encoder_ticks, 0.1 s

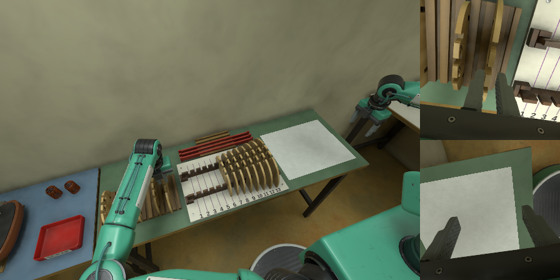R joints 132 71 -124 113 -76 91 -52, 493 -411 981, 0 0 -100, -100 1 0, 82. L joints 105 71 -102 95 95 -92 23, 564 489 930, 0 0 -100, -1 -100 0, 16. Torso joints 530. Base. Camera 106 392 1646, 63 -17 -76, -31 -95 -5
3550,2855,637,3330,1185,3083,1462,82,3246,2853,886,3131,3132,1001,2314,16,530,0,0,2048

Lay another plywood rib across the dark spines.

3550,2855,637,3330,1185,3083,1462,82,3239,2852,885,3130,3130,1009,2313,16,530,0,0,2048
